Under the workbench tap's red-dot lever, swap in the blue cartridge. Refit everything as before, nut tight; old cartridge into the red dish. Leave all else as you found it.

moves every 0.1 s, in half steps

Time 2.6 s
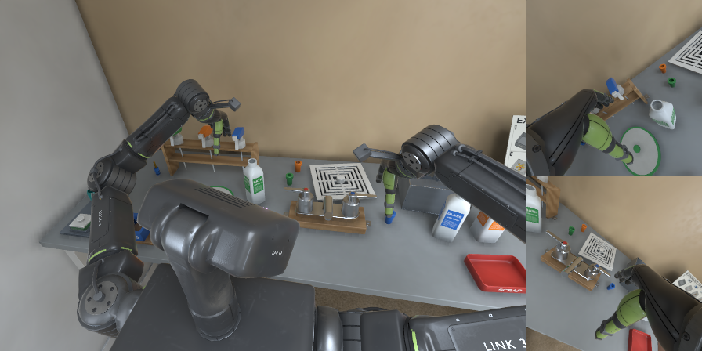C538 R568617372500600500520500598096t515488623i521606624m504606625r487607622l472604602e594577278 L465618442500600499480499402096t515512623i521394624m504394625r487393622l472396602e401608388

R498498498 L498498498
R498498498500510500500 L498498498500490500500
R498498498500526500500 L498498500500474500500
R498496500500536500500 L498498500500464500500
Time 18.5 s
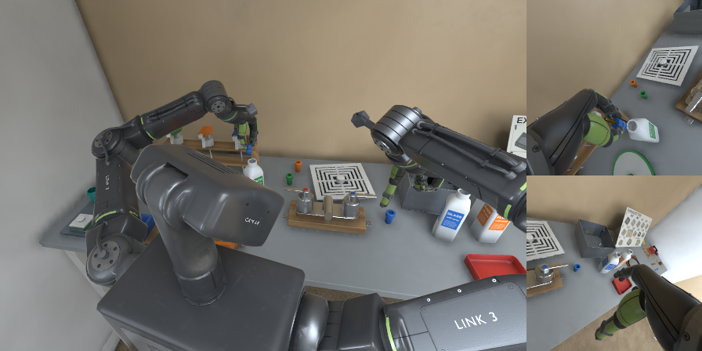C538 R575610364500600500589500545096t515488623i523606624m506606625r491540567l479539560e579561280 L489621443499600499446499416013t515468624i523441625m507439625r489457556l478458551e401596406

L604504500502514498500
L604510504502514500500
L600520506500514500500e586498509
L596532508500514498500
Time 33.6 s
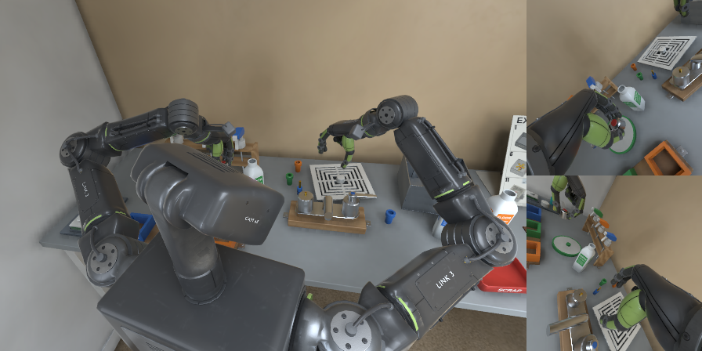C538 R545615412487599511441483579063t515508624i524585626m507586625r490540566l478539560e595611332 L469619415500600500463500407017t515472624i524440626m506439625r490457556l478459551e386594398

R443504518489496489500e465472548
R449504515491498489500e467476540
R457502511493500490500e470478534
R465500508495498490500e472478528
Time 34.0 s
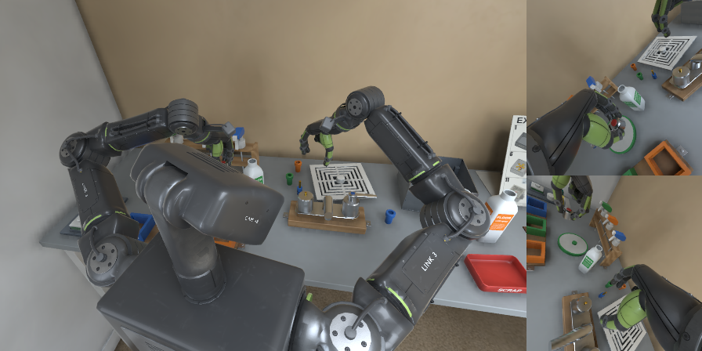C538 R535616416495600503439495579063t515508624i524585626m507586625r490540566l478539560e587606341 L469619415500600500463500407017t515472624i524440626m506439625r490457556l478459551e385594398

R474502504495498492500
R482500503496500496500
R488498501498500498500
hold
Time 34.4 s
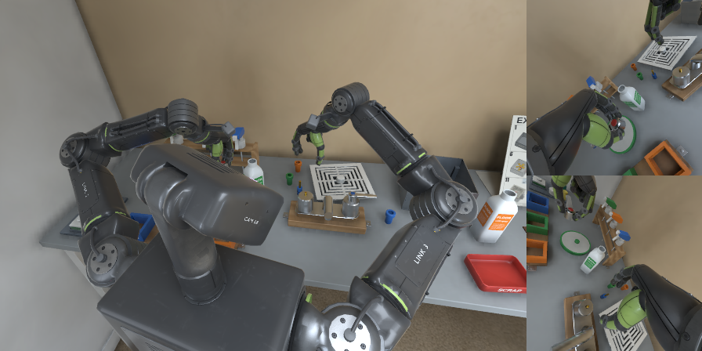C538 R530616417500600500438500579063t515508624i524585626m507586625r490540566l478539560e584603345 L468619415500600500463500407017t515472624i524440626m506439625r490457556l478459551e386594398

hold
hold
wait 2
R502498496
hold
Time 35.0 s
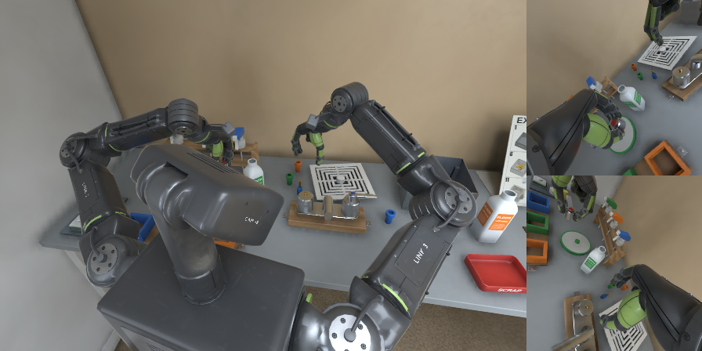C538 R530616417500600500438500579063t515508624i524585626m507586625r490540566l478539560e584603345 L469619415500600500463500407017t516472624i524440626m506439625r490457556l478459551e386594398

hold
hold
R500510498
R500524498
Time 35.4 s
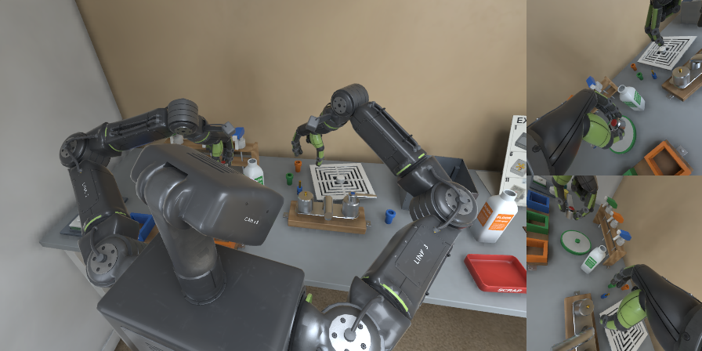C538 R530617417500600500438500579063t515508624i524585626m507586625r490540566l478539560e584604345 L468619415500600500463500407017t516472624i524440626m506439625r490457556l478459551e386594398

R502542498
R500558496
R500576496
R500584496e517540487
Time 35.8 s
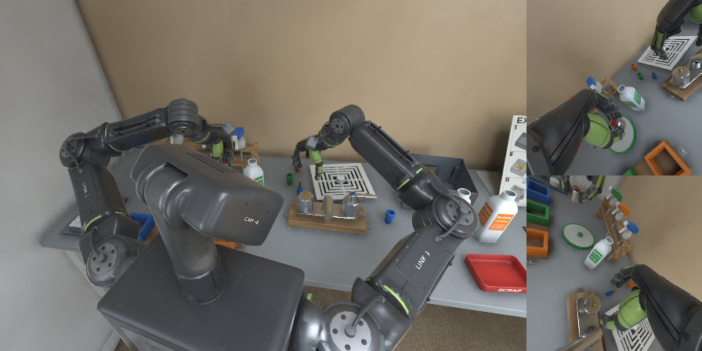C538 R530630417500600500438500579063t515508624i524585626m507586625r490540566l478539560e587611343 L469619415500600500463500407017t516472624i524440626m506439625r490457556l478459551e386594398

R500578498
R500566498
R500550496502500500500
R500530496
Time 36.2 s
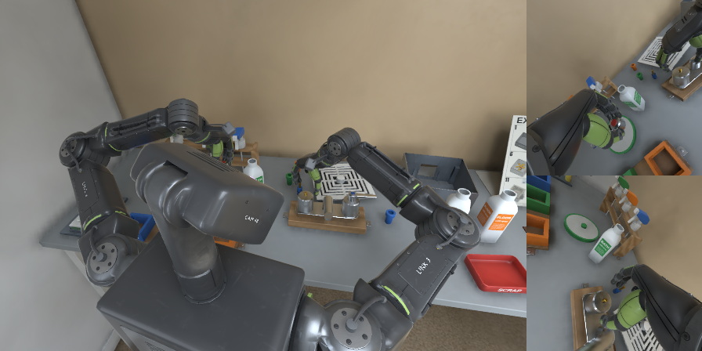C538 R530646417500600500438500579063t515508624i524585626m507586625r490540566l478539560e589618341 L469619415500600500463500407017t516472624i524440626m506439625r490457556l478459551e385594398

R500512498
hold
hold
hold
R498508500
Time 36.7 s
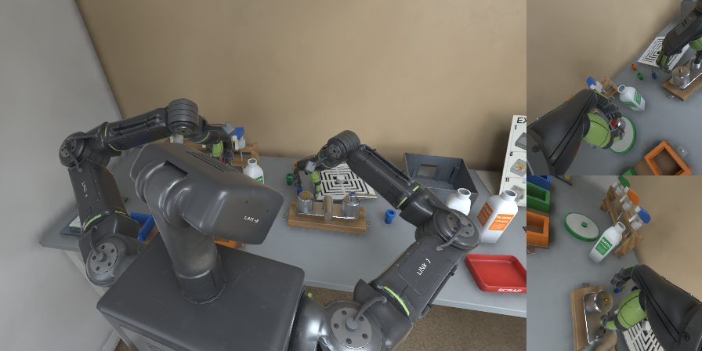C538 R530647417500600500438500579063t515508624i524585626m507586625r490540566l478539560e589619341 L469619415500600500463500407017t516472624i524440626m506439625r490457556l478459551e385594398

R498518502
R498530502
R498536502
R498540500
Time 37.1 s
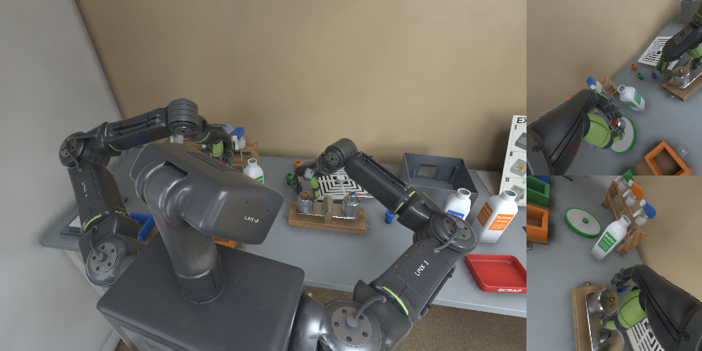C538 R530654418500600500438500579063t515508624i524585626m507586625r490540566l478539560e589623341 L469619415500600500463500407017t516472624i524440626m506439625r490457556l478459551e385594398

R500534498t500505500i500496500m500495500
R500522496 Li498510496m500507497
R500510496t500505500i500496500m500495500
Rt500504500i500495500m500495500
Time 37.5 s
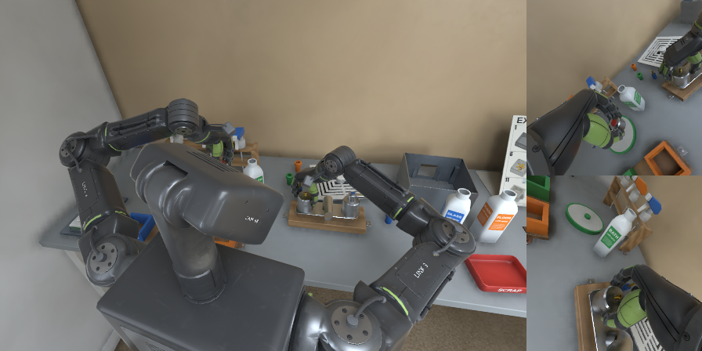C538 R530659418500600500438500579054t515512624i524582626m507581625r490540566l478539560e589625340 L469619415500600500463500407017t515472625i525440625m506439625r490457556l478459551e385594398

Rt500504500i500495500m500495500
R500498500t500504500i500495500m500495500
Rt500499500i500494500m500495500
R500500498t500503500i500498500m500499500
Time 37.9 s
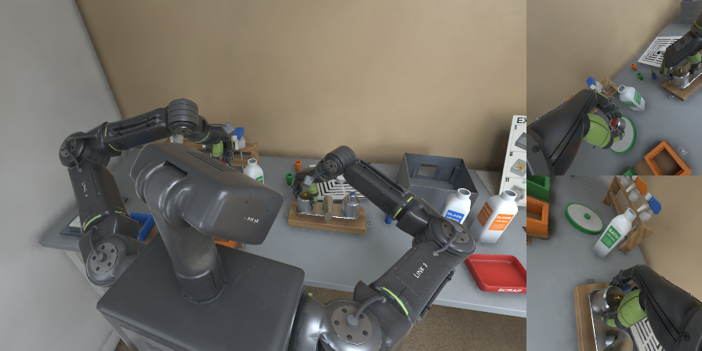C538 R530659418500600500438500579048t515513625i524575626m507575626r490540566l478539560e589626340 L469619415500600500463500407017t515472625i525440625m506439625r490457556l478459551e385594398

Rt500510499i500497499m500498499r500500498l501500498
Rt501516498i499496499m499496498r500500497
Rt501516498i499494499m499494498r500500497l501500497
Rt501516498i499492499m500492499r500500497
Rr500500497l501500497
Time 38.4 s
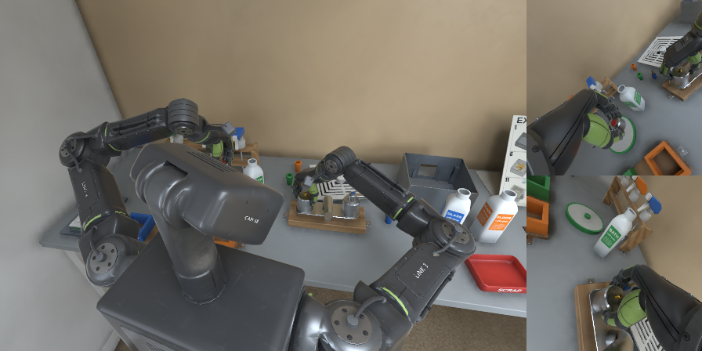C538 R530659418500600500438500579045t515516624i523576625m506576625r490540563l479539557e589626340 L469619415500600500463500407017t515472625i525440625m506439625r490457556l478459551e385594398

R500496498r500500497
R500484498m500493498r500500497l500500498
R500468498r500501497l500500498
R500446500e495464510
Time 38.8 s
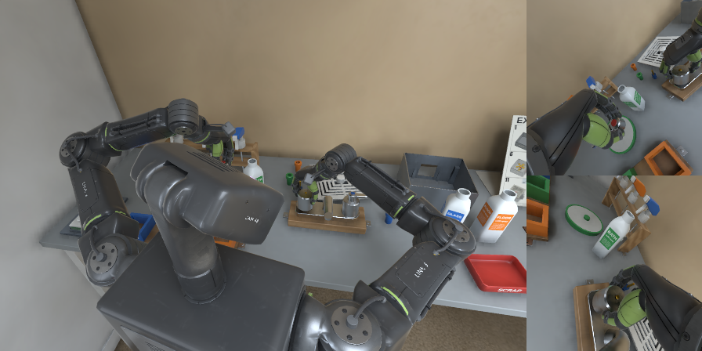C538 R530657418500600500438500579045t515515624i524576625m507576626r490540560l479539554e589624341 L469619415500600500463500407017t515472625i525440625m506439625r490457556l478459551e385594398

R500428498r500501498l500501498e495458510
R498424498
R496434494
R489456481r500501499l500501499
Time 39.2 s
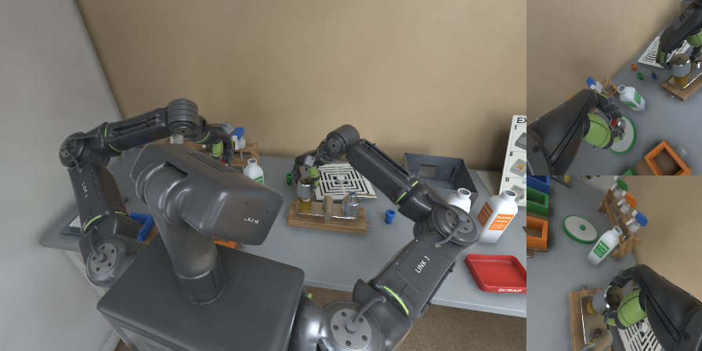C538 R529642417500600501438499579045t515515624i524576625m507576625r490541557l479540552e588616342 L468619415500600500463500407017t515472625i525440625m506439625r490457556l478459551e385594398

R478478465
R465502444
R454522431r499501499
R450542427
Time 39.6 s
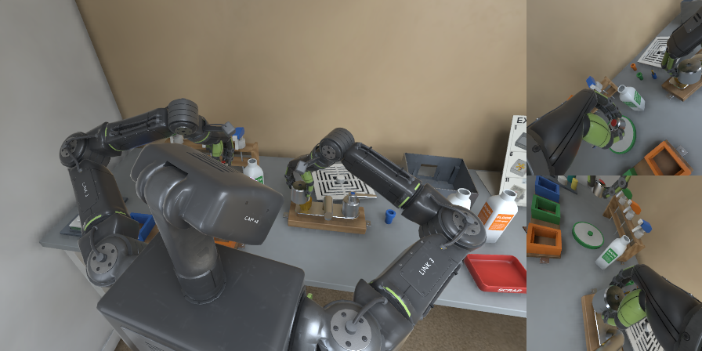C538 R522642407500600501438500579045t515515624i524576625m507576625r490542556l478541551e590616339 L469619415500600500463500407017t515472625i525440625m506439625r490457556l478459551e385594398

R454558431e511516485
R463576444
R475586456
R484586473
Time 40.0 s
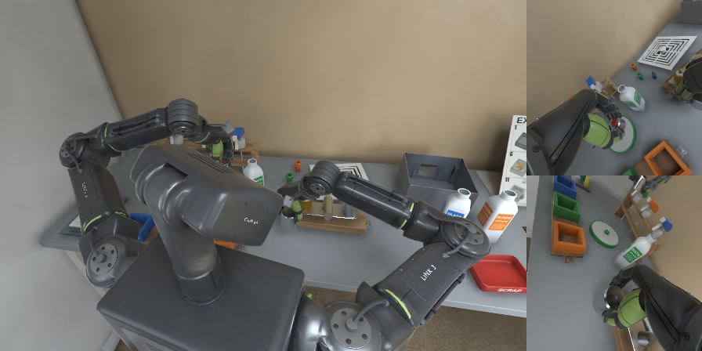C538 R515655396500600500439500579045t515515624i524576625m507576625r490542556l478541551e592623336 L468619415500600500463500407017t515472625i525440625m506439625r490457556l478459551e386594398

R491576485
R496556494
R500538496t501512498i500494499m500495498
R500516498t500504500i500498500m500498500
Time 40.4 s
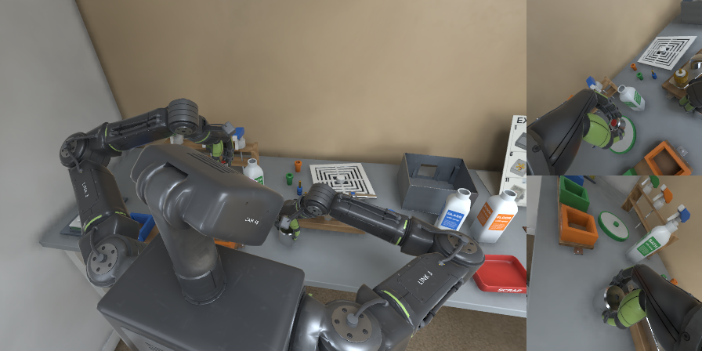C538 R513671393500600500439500579045t515515624i524576625m507576625r490542556l478541551e592630335 L469619415500600500463500407017t515472625i525440625m506439625r490457556l478459551e386594398

R500504498t500499500i500501500m500501500
Rt500497500i500503500m500503500
Rt500495500i500505500m500505500
Rt500492500i500509500m500509500r500500503l500499502
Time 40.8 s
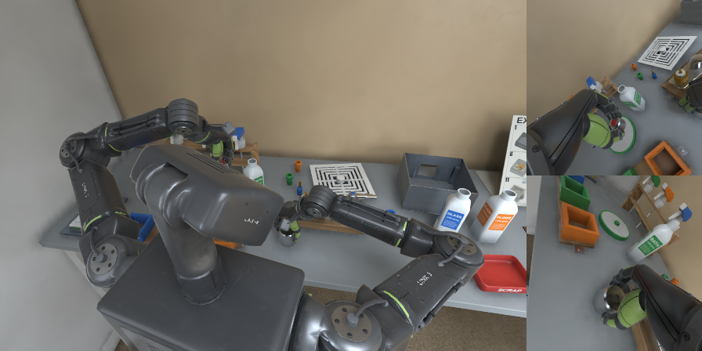C538 R513672393500600500439500579050t515513625i524578626m507578625r490542556l478541551e592631335 L469619415500600500463500407017t515472625i525440625m506439625r490457556l478459551e386594398

Rt500495500i500507500r500499504l501498505
Rt500498500r500498507l500499504
Rm500501500r500500504
Rr500500503l500500502
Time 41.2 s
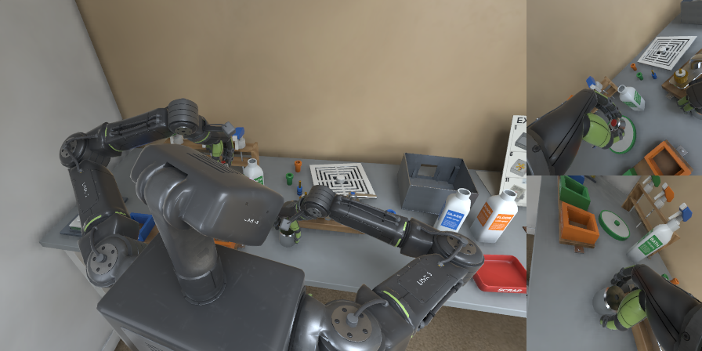C538 R513672393500600500439500579064t515507625i524586626m507586625r490541562l478540556e592631335 L469619415500600500463500407017t515472625i525440625m506439625r490457556l478459551e386594398

Rr500500502
Rr500500502l501500502
Rr500500502l501500502
R500496498
R500486498t500501500r500499501
R500470498500502500500t500504500i500496500m500496500r500499501l500499501
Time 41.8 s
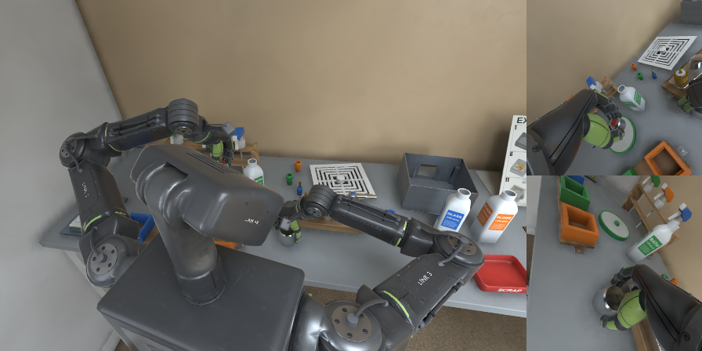C538 R513671393500600500439500579064t515507625i524586626m507586625r490541565l479540559e592630335 L469619415500600500463500407017t515472625i525440625m506439625r490457556l478459551e386594398

R502452500500506500500t500503500i500499500m500498500
R502438502500514500500t500503500i500497500m500497500
R504434506500524500500t500504500m500498500r500500499
R509436511500530500500t500499500i499500500m500499500r501500500e495456512
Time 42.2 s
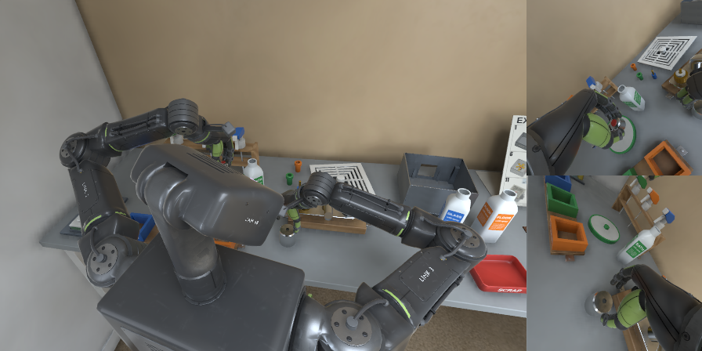C538 R514659394500600500447500585056t515511625i524583626m507582625r490540566l478539560e592624337 L469619415500600500463500407017t515472625i525440625m506439625r490457556l478459551e386594398

R517442521500534500500t500505500i500497500m500497500r500500499l501501499
R522450531502534500500t500499500i500499500m499500500r500500501l501500500
R528460540502534500500m500501500
R531470544500534500500t500498500i500501500
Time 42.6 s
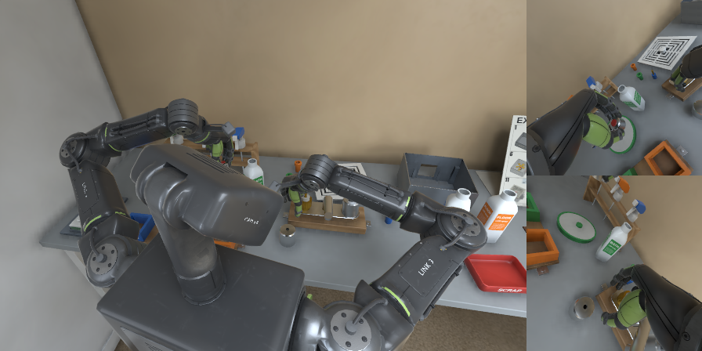C538 R517649399500600500467500594054t515513625i524581626m506581626r490540566l479539559e590616340 L469619415500600500463500407017t515472625i525440625m506439625r490457556l478459551e386594398

R535478548500534500500
R535484550500534498500
R535490548500534498500
R533494546502532500500
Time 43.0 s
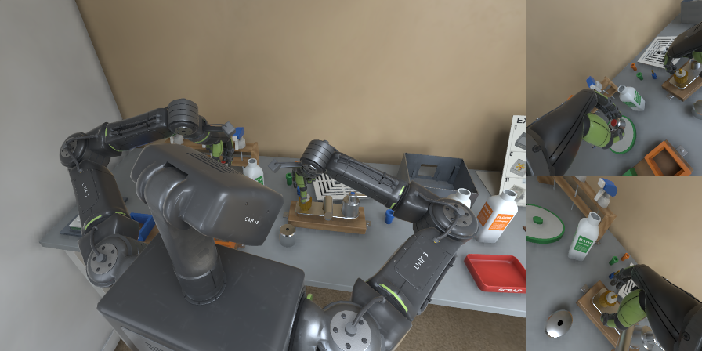C538 R526645412500600499495501600056t515511625i524582626m506582625r490540567l479539560e587614343 L469619415500600500463500407017t515472625i525440625m506439625r490457556l478459551e386594398

R528502536502526500500
R519506523502520498500e491494509
R509506509
hold
